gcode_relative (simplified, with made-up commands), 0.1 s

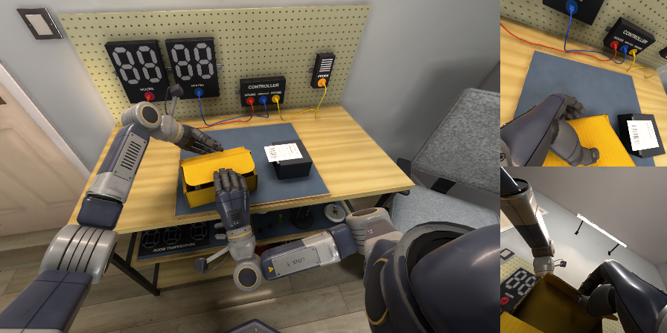R 468 -69 154, 100 -2 0, 0 0 100, 0, tips 15 40 124, 18 53 125, 3 53 125, -13 53 121, -28 51 108. L 622 -103 122, -37 -77 -52, -84 5 54, 66, tips 15 -6 124, 21 -87 125, 4 -87 125, -12 -90 121, -27 -92 108. Base. Head -20 46. Camera 108 -28 554, 66 -24 -72, -34 -94 0

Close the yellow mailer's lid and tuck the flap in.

T1 G91 G1 X2.8 Y-0.1 Z-4.5 A-0.2 B-0.2 C-0.2 S0.2
T1 M100 (thumb) -1.7 -10.7 5.9
T1 M100 (index) 0.1 6.5 3.0
T1 M100 (middle) -0.6 3.4 1.5
T1 M100 (ring) -0.7 1.0 0.9
T2 G91 G1 X0.0 Y0.0 Z0.0 A0.0 B0.0 C0.0 S66.5
